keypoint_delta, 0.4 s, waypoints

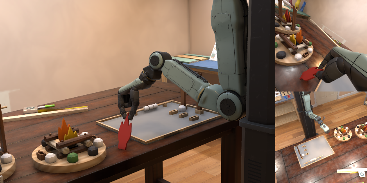R -61 469 1457, -11 99 -11, -81 -2 58, 0, tips 20 44 149, 22 69 150, 8 53 78, -14 51 69. Base. Camera 1504, -1 25 97, 100 5 0

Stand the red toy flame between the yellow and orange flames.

R473472449514504532514503532t501506498i501495498m500500500r500500500
